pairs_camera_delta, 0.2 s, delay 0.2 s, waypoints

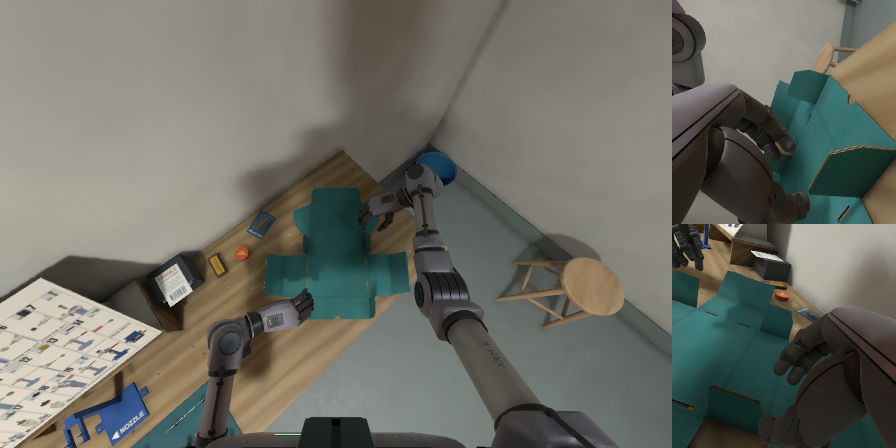R 123 12 805, -21 65 73, -98 -13 -17, 40, tips 15 20 124, 23 74 125, 5 74 125, -13 74 122, -34 75 109. L -109 238 717, 29 -22 93, -96 0 29, 40, tips 15 -19 124, 23 -74 125, 5 -74 126, -13 -74 122, -34 -75 109. Base. Head 0 69. Camera 851, 0 -36 -93

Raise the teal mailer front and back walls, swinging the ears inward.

R: position x=+2 y=+2 z=+1 rotation rx=+0.1 ry=+0.5 rz=+0.2 grip=+1 thumb thumb_x=+0 thumb_y=+0 thumb_z=+0 index index_x=+0 index_y=-1 index_z=+0 ring ring_x=+0 ring_y=+0 ring_z=+0 little little_x=+0 little_y=+0 little_z=+0 | L: position x=-8 y=+57 z=+0 rotation rx=+17.1 ry=-4.0 rz=+0.8 grip=-1 thumb thumb_x=+0 thumb_y=+0 thumb_z=+0 index index_x=+0 index_y=+0 index_z=+0 middle middle_x=+0 middle_y=+0 middle_z=+0 ring ring_x=+0 ring_y=+0 ring_z=+0 little little_x=+0 little_y=+0 little_z=+0 | base forward=+0 left=+0 turn_left=+0.0 | head pan=-0.1 tilt=+0.0
